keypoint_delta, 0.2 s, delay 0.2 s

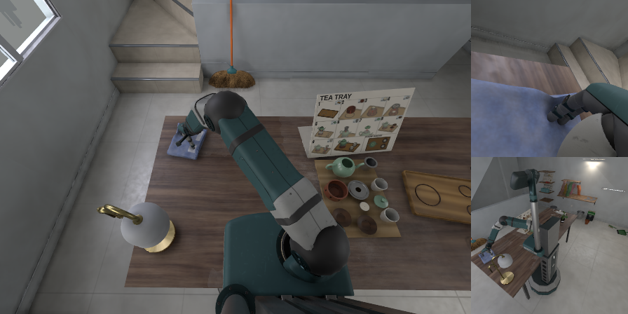R -238 823 576, 1 100 -2, -60 3 80, 94, tips 17 -8 122, 20 97 125, 4 106 125. Base. Head 0 60. Camera 848, 0 87 50, 100 0 0

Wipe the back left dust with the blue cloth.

R413503489509499510496500487t500500500i501498501m501500500 B500500500
